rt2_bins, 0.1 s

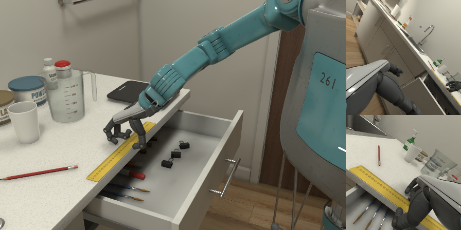R 465 -353 143, 11 11 -99, 71 -70 0, 29, tips 16 17 107, 16 77 108, 6 43 74. L 323 53 129, 14 -98 -16, -95 -18 27, 96, tips 15 12 123, 21 -106 124, 4 -106 125. Camera 643 434 650, -33 -83 -46, -93 37 1

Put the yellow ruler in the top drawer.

0 128 128 126 128 128 128 178 128 128 128 128 128 128 128 128 128 128 128 128 128 128 128 0 128 128 128 128 128 128 128 128 128
